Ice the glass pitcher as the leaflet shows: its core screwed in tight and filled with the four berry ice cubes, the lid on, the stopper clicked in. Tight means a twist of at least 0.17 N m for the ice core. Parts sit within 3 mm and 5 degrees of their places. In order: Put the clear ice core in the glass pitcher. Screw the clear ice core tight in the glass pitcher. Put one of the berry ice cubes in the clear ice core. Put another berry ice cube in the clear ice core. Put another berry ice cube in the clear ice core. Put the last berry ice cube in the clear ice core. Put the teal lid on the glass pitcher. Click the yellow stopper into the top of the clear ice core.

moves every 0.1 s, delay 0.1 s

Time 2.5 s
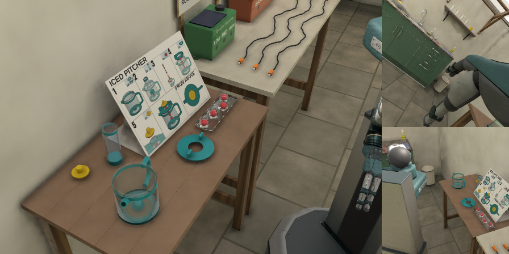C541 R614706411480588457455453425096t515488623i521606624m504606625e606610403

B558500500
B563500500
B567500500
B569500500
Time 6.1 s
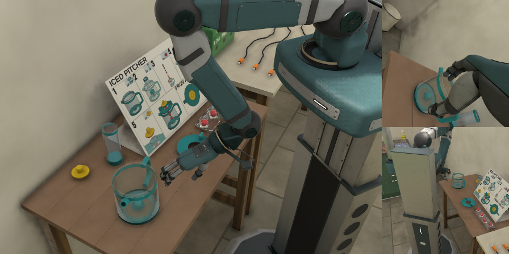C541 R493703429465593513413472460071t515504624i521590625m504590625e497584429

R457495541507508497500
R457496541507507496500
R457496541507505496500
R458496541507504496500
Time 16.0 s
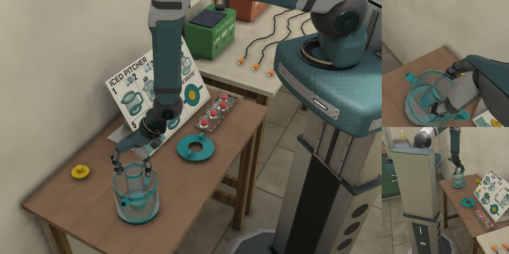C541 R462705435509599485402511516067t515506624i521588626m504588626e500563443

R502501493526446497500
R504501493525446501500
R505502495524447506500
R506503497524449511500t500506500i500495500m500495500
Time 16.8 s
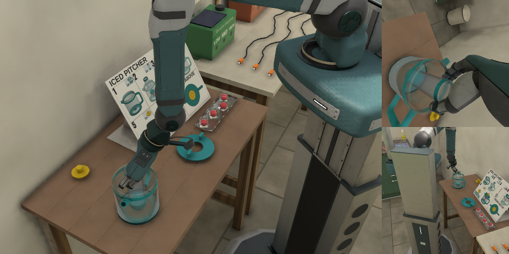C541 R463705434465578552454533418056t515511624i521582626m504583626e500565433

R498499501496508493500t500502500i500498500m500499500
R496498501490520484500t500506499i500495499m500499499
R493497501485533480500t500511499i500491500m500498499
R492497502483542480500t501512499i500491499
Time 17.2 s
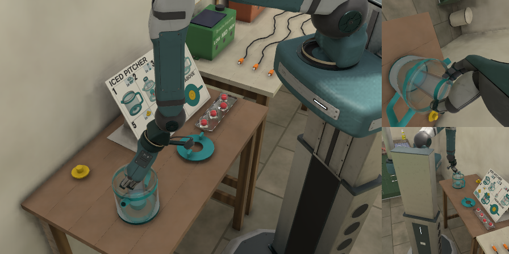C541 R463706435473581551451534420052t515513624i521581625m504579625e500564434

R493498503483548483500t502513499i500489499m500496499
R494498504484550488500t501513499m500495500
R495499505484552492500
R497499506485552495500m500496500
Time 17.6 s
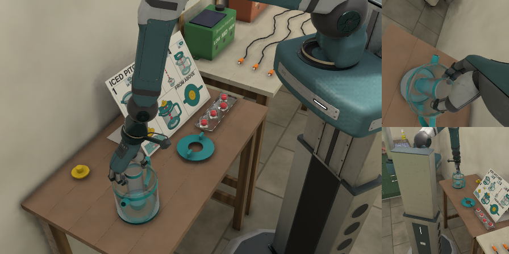C541 R462705435526593525414534462049t516515624i522580625m504578625e500563439

R499500507485552498500t501511498i499492499
R501500507485552500500t500509499i499494500m500497500
R503500507484552503500t500507499i499495499m500498500
R504501506483552506500
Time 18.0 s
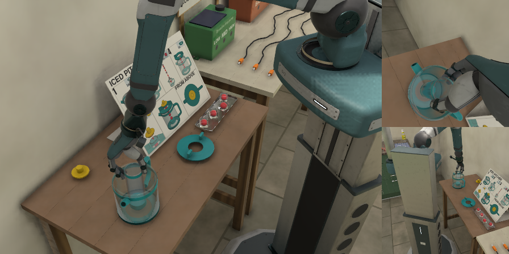C541 R461705435532594487407534516050t516514624i521579626m504579625e500563443

R506502505481550511500i500496499
R507502504480546515500t499508499i500496500
R508502503480538518500t500510499i500496500m500496500
R507502501483529518500t500508499m500497500
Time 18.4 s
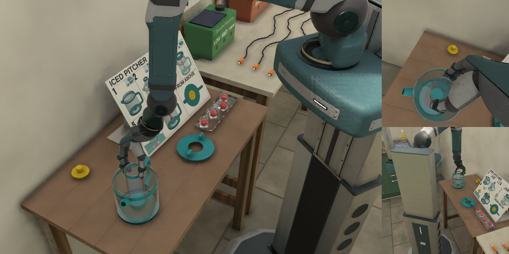C541 R462705436495587451432533565050t516513624i521578625m504579625e499564445

R505502500489517512500t501503500i500499500m500499500
R503501499496506504500t501499500i500502500m500501500
R499500497505493494500t501498500i500504500m500503500
R496498496512480485500t501496500i500506500m500505500
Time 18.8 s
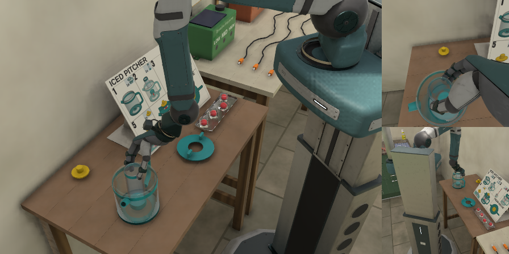C541 R462705437466575443446534577053t515511624i522578625m504580625e497570446

R493497495518468481500t500494500i500509500m500508500
R493497495520458482500t500496500i499506500m500505500
R494498495520452486500
R495498495518450490500t499500500
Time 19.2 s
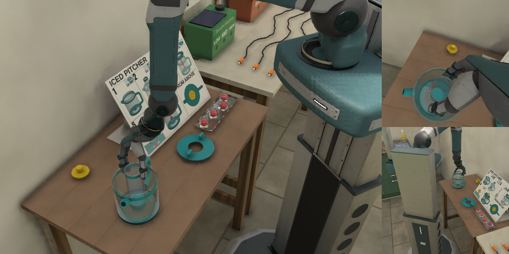C541 R462706436506590456425533558066t516506624i522586625m504587625e499563445

R498499494517449494500
R499499493516448497500
R501500493515447500500
R502500494515448503500
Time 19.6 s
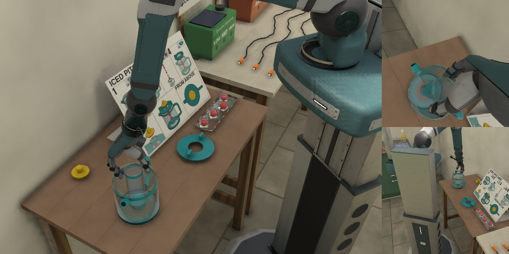C541 R462705435534594497406534502066t515506624i521587625m504587625e500563442

R504501494515448506500
R505501495516449510500
R507502496517451514500
R508502497518454518500t500505500i500495500m500495500
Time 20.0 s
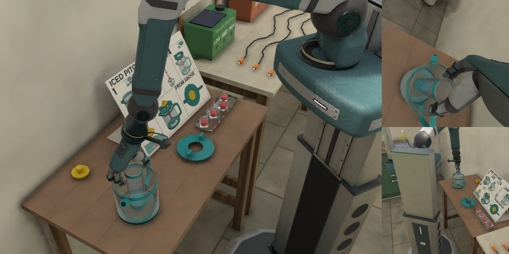C541 R462705435512592537424533444066t515506624i521587625m504587625e500562437

R507502499517462521500
R506502500514471520500t500505500i500495500m500495500
R504502500509483514500t500504500i500495500m500495500
R501501500503494505500t500504500m500495500
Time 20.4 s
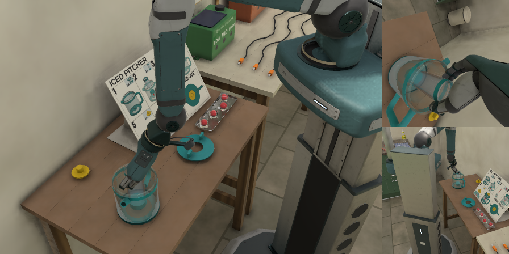C541 R463706434460575552456534417056t515511624i521582625m504582625e499566433

R498499501496508494500t500504500i501500500
R495498501490520484500i500497500m500501500
R493498502485532479500t501508499i500494499m500500499
R492498502482542479500t501512499i499491499m500498500
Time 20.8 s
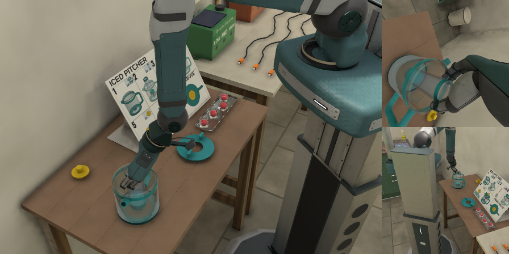C541 R463706434471581551451533420052t515513625i521581625m504579625e500564434

R492498503482548482500m500497500
R494498504483550487500t501513499i500489499m500495500
R495499505484551492500
R497499506484552495500t501512498
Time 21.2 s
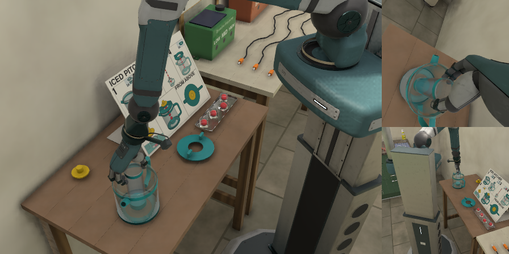C541 R462705435525594525414533462049t515515625i521579625m504579625e500563439

R499499507484553498500t501510499i499492499m500496500
R501500507484553500500t500508499i499494499m500497500
R503500507483552503500t500507499i499495499m500498500
R504501506482551506500t500506499
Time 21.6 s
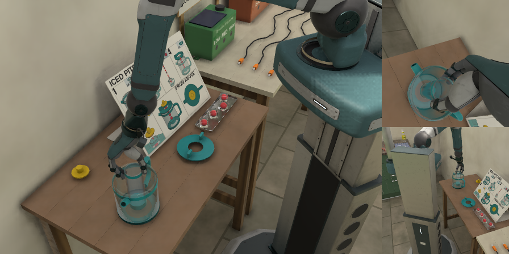C541 R461705435529594481409533524049t516514625i521578625m504579625e500563444

R506501505481549511500i499496500
R508502504479546515500t500508499i499495500m500497500
R508502503480538518500t500510499i499494500
R507502502483528518500t500508499i500495499
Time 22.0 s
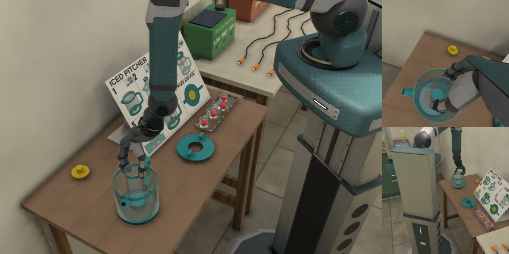C541 R462705436494587451432533566050t515513624i521578625m504579625e499565445

R505502500489516513500t501503500i500499500m500499500
R503501499494507506500t501499500i500502500m500501500
R502500498498502502500t501498500i500505500m500503500
R501500498t501496500i500506500m500505500
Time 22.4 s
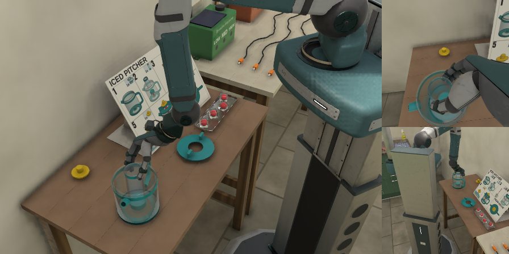C541 R462706437464574443445533577052t514512624i521578626m505580625e497571446

Rt501494500i500508500m500508500
Rt500496500m500505500
hold
hold
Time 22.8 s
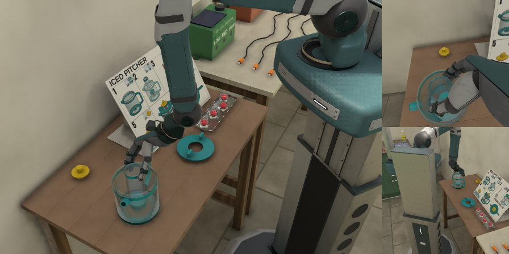C541 R463706436464573442445534577065t515506624i521587626m505587625e497571446

R497499499506491492500
R494498498513480484500
R492497497519468481500
R493497497521459481500
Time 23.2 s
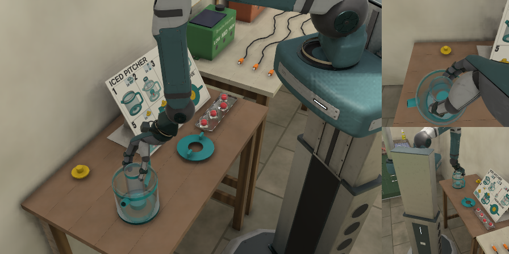C541 R462706436479581445439533572066t515506624i521587626m505587625e498567445

R494497496521453485500
R495497495519450490500
R497499494518448494500
R499500493517448497500
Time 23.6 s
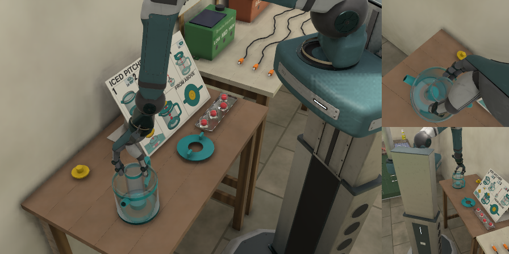C541 R461705436524593474411532533066t515506624i521587626m505587625e500563444

R501500493516448500500
R502500494516448503500
R504500494516448506500
R506501495517449509500
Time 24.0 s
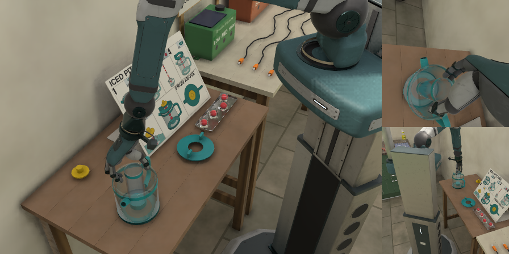C541 R461705435528594519410532471066t515506624i521587626m505587625e500563439

R507501496518451515500
R508502498518454519500t500506500i500495500m500495500
R507503499517462521500
R506503500514472520500m500495500
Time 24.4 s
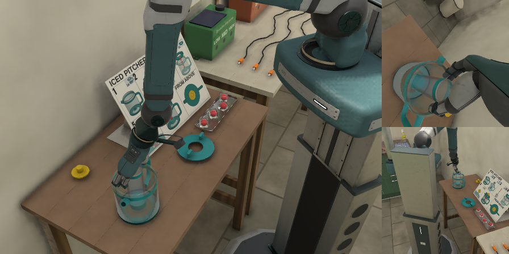C541 R463705434478584550446532422060t515509624i521584626m505585625e500564434

R504502500509484514500t500504500i500495500m500495500
R501501500t500504500m500495500
R497499500496507494500t500501500i500499500m499500500
R495498501490520484500t500506500i500497500m499500500
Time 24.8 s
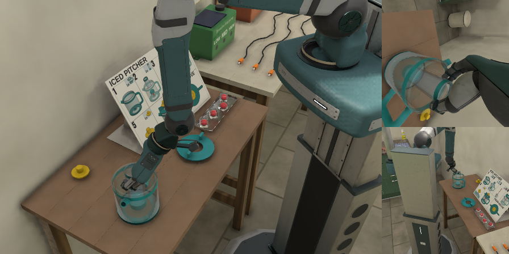C541 R463706434456574551456533416052t515512624i521581626m505579625e499566433

R493497501484532478500t501511499i500494499m500499500
R492497502482542478500t501513498i499492499
R492497503481548482500t502514498i499490499m500496499
R494498503482550487500t502514498m500496499
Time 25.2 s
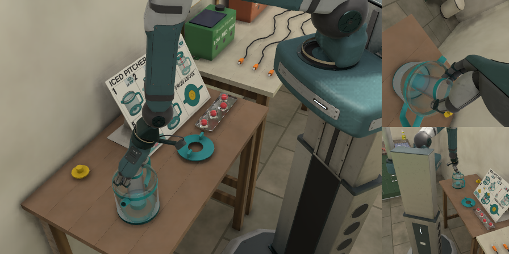C541 R462706435497589545434532432050t515514624i521580625m504579625e500563436

R495498504483551491500
R496499506484552495500t501513499
R498499506484553498500t501512499
R500499506484552500500t501512499i500493499m500497500
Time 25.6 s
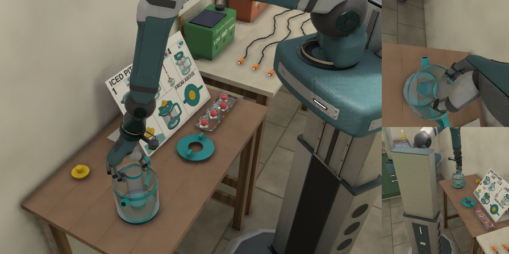C541 R461706435531595509407532484049t515514624i521579625m504578624e500563440

R502500506483551503500t501510498
R504501506482551507500t501509499i500495500m500498501
R506502505480550512500t501508499
R507502504478546516500
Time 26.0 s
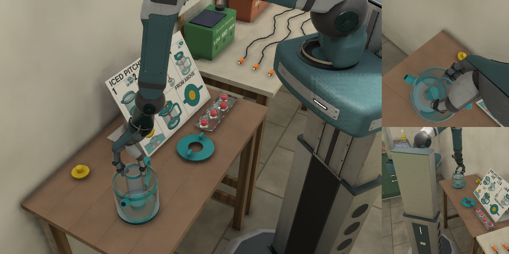C541 R461705436517592466416532545049t515514624i521578625m504579624e500563444

R507503503479537518500i500497499
R506503502482528518500t501506500m500498500
R504502500488516512500t501502500i499500500m500499500
Rt501500500i500502501m500501500
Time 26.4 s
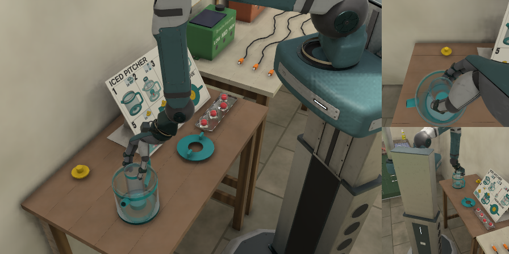C541 R462705437470577444442532575050t514513624i522577625m504580625e498570446

R499500497505493494500t501498500i500504501m500503500
R496498497513481485500t501496500i500505500m500505500
R493497496519468480500t500493500i500508499m500508500
R493497495521459481500t500496500m500505500
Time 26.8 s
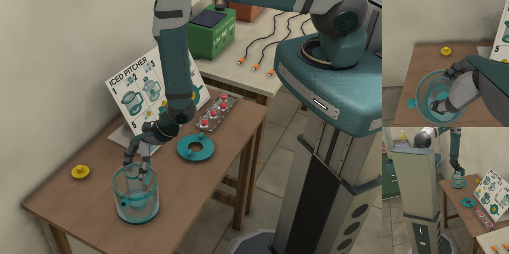C541 R462706436483583447436532570058t515509625i521582626m504584625e499565445

R494497495521453485500m500502500
R495498495520450489500i500501500
R497499494518449494500
R499500493517448497500
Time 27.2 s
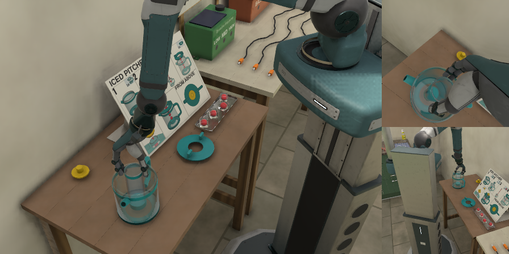C541 R461705436524594474411532533066t515506625i522587625m504588625e500563444

R500500493517448500500
R502500494516448503500
R504500494517449507500
R505501495517449510500
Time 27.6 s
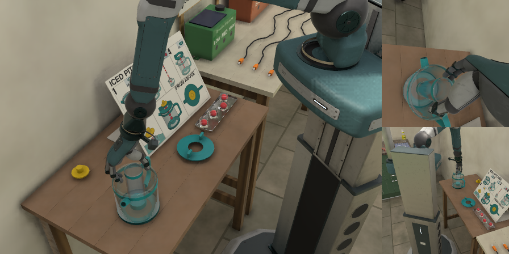C541 R462705435524594524412531464066t515506625i522587625m504587625e500562438

R507502496518451515500
R508502498519454519500t500505500i500495500m500495500
R508502499518463521500
R506503500515472521500i500495500m500495500
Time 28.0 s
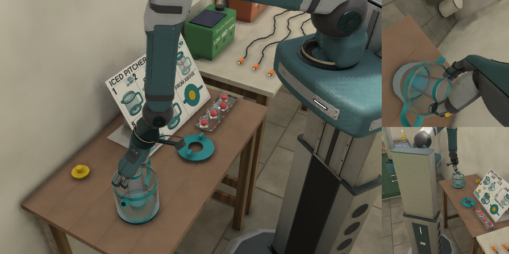C541 R463706434477584550445531422061t515509625i522585625m504585625e500564434

R503502500509484515500t500504500i500495500m500495500
R501501500503495506500t500504500i500495500m500495500
R498499501496508493500t500504500
R495498501490519483500t500502500i499498500m500500499
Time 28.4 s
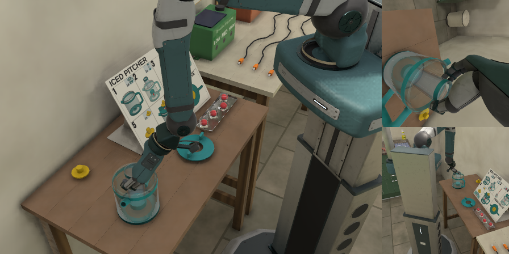C541 R463706434455573551455531416052t515512625i522580625m504579625e499567433

R493497501484531478500t501507499i499495499m500500499
R492497502481541478500t501512499i499492499m500498500
R492497503481548482500i500492499
R493498504482550486500t501513499i500490499m500495500
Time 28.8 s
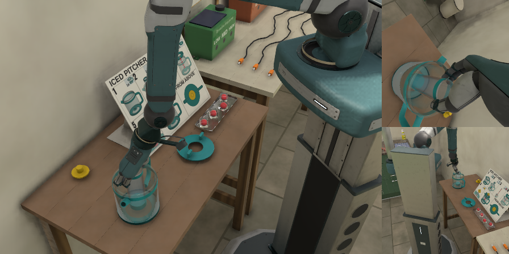C541 R462706435496589544433531432050t515514624i521579625m504578625e500563436

R495498505483551491500t501513498i500489499
R497499506483552495500t501512498i499490499
R499499506483552498500t500511498i499492499
R500500507483552500500t500509499i499494499m500497500
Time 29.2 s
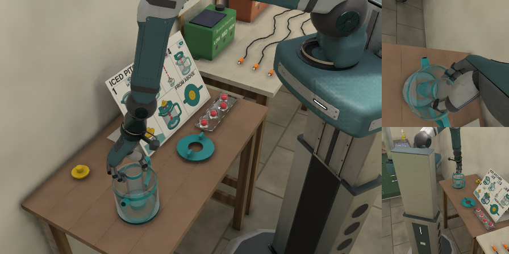C541 R461706435530595509406531485048t515514624i522578625m504578625e500563440

R502500506482552503500t500507500
R504500506481551507500i500496500m500498500
R506501505479549512500
R508502504478545516500
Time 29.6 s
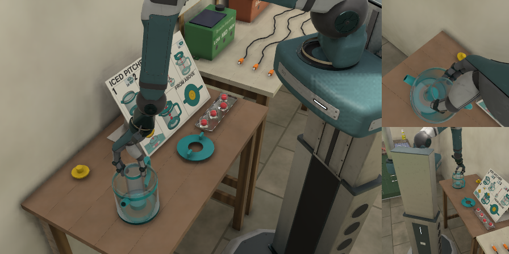C541 R461705436515593465416530545049t514513625i521578625m504578625e500563444

R508503503479537518500
R507503501482527518500t501506500i499497500
R504502500488516513500t501502500i500499500m500499500
R502502499494507506500t500499500i500502500m500501500
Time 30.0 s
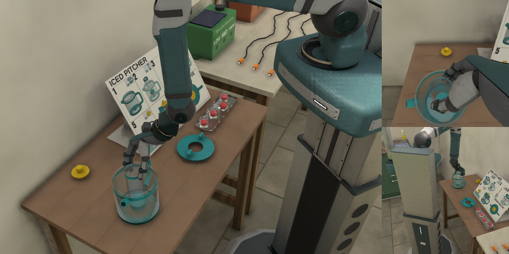C541 R462705437469577444441531575050t514513625i522577626m504579625e497570446

R501501498498502502500t501497500i500504500m500503500
Rt501496500i500506500m500505500
Rt501494500i500508500m500508500
Rt501496499
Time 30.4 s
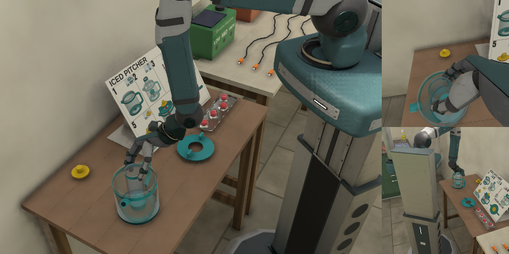C541 R462706437461572442444532577056t514510625i522581626m504582625e497573446

Rt501498499m500503500
R500500500
R499500500504495495500m500499500
R497499499510486487500t500501500
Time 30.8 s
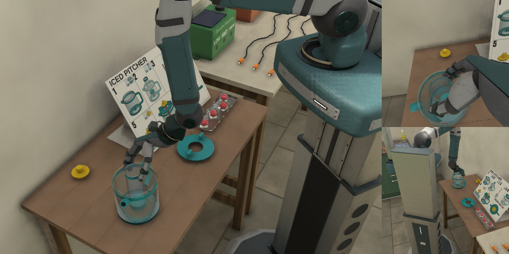C541 R462706436462572442444532577066t515506624i522587626m504588625e497572446

R494497498517475482500
R493497497521464480500
R494497496522456482500
R494497495521452487500
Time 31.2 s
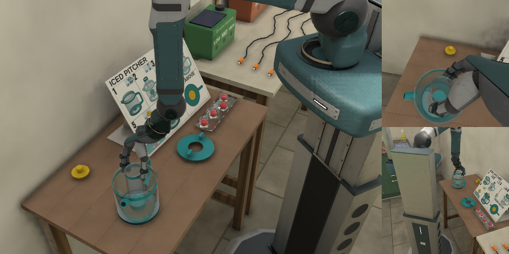C541 R462706436496588453428530563065t515507624i522587626m504587625e499565445

R496498495519449492500
R498499494518448495500
R500500493517448499500
R501500493517448502500
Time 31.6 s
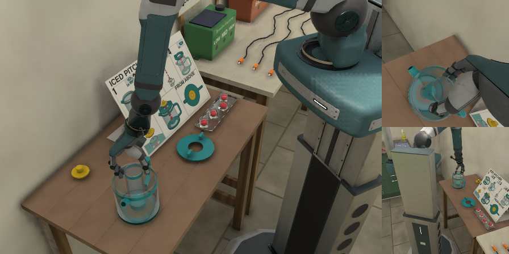C541 R461705435531595497405531502065t515507624i522587626m504587625e500563441

R503500494517448505500
R505500495517449508500
R506502496518451513500
R507503497519453518500
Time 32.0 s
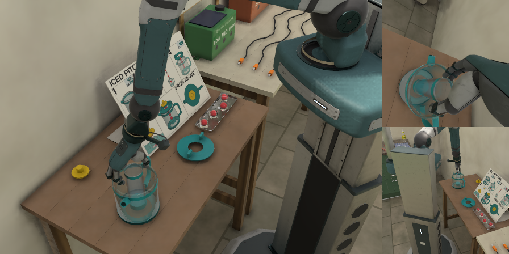C541 R462705435514593533419530450065t515507624i522587626m504587625e500562437

R508503498519458521500t500506500i499491499m500495500
R507502499517467522500
R505502500512479518500t500506500i500496500m500495500
R503502500507489510500t500505500m500495500
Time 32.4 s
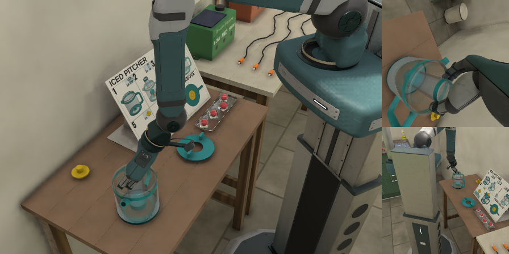C541 R463706434464578551451530418056t515511624i521580625m504583625e499566434

R500500501500501499500t500501500i500499500m500500501
R496498501492513488500t500505500i500495500m500499500
R493497501486526480500t501510499i500491499m500499499
R492497501482536477500t501512499i500490499m500497499
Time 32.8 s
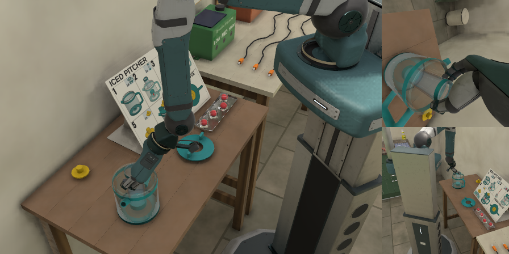C541 R463706435467580550449530419052t515513624i521580625m504580625e500565434

R492497502480544479500t501512499
R493498503481549484500t502513499i499489499m500497500
R494498504481551488500t502513499m500497500
R496499506482552492500m500497500
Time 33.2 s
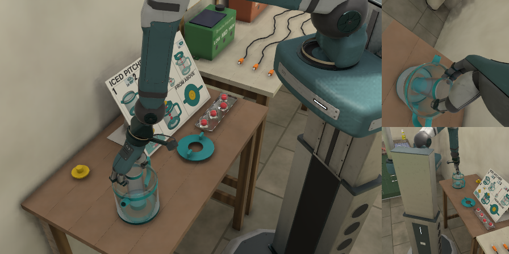C541 R462706435513593534420530448049t515515624i522579625m504578625e500563437

R498499506483552496500
R500500507483552499500t501511499i499492499m500498500
R501500507482552503500t501509499i499493499
R503501506481551506500t501507499i500494499m500499500
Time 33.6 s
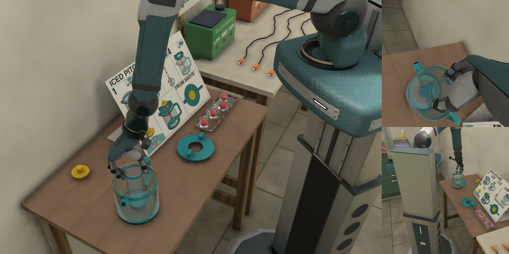C541 R461706435528595486406530516049t516515625i521578626m504578625e500563443

R505501505480549510500
R507502505478547514500t500507499
R507503504477541518500t500509499i499494499m500497500
R507503502479533520500t501511499i499493499m500496500
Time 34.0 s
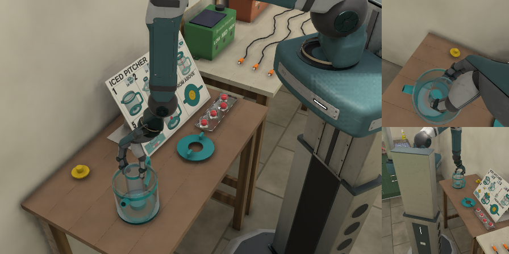C541 R462706436496588453427529561049t516514624i522577625m504579624e499565445

R506502501484521516500t500506500i499497500m500498500
R504501500491511509500t501500500i500501500m500499500
R501500499500499499500t501498500i500503500m500502500
R498499498509487489500t501497500i500505500m500505500
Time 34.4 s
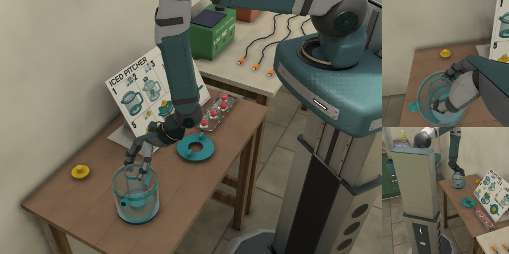C541 R462706437461572442444531577052t515512625i521578625m504580625e497573446

R494498496517475482500t500494500i500509500m500508500
R492497495522464479500i500507500m500506501
R493497495523456482500t500497500m500502501
R495497495522452486500
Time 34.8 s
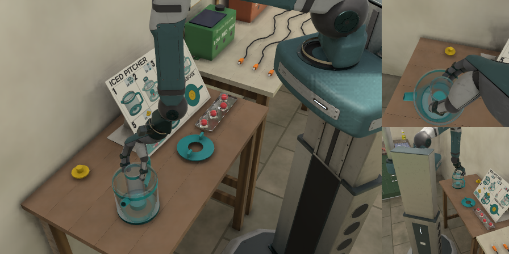C541 R462706436501590456424529558065t515507625i521586625m504587625e499564445

R496498494520450491500
R497499494519449495500
R500500493518448499500
R502500493517448502500
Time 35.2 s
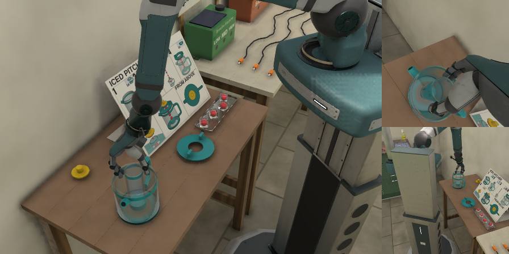C541 R461706435530595496405530502065t515506625i521587625m504586625e500563441

R503500494517448505500
R504500495518449508500
R506501496519451513500
R507502497520453518500
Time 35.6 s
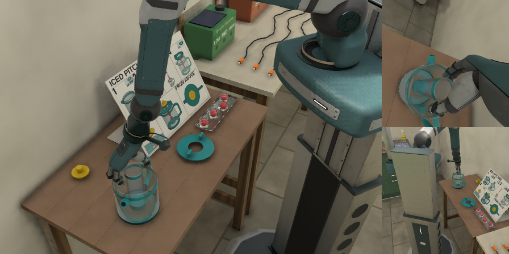C541 R462706435513593533419530450065t515506625i521587625m504586625e500562438

R508503498519459521500t500505500i500495500m500495500
R507503499517468523500
R505503500512478519500i500495500m500495500
R503502500507489511500t500504500i500495500m500495500
